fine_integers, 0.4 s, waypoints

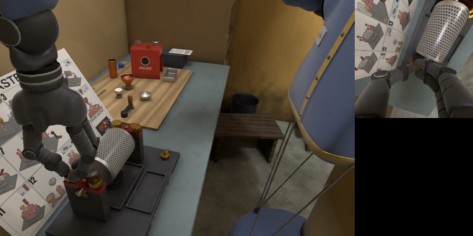R 679 371 950, 1 0 -100, -97 -23 -1, 0, tips 0 -9 173, 15 12 177, -15 14 177. Camera 420 673 1293, 13 -83 -55, -98 -18 3
67910,37099,94968,-24589,19479,-193,0,0,-931,17331,1517,1172,17667,-1517,1386,17703

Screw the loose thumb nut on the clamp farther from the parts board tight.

67687,37140,94755,-15490,27338,-102,0,0,1361,16033,1517,-780,16719,-1517,-824,16701
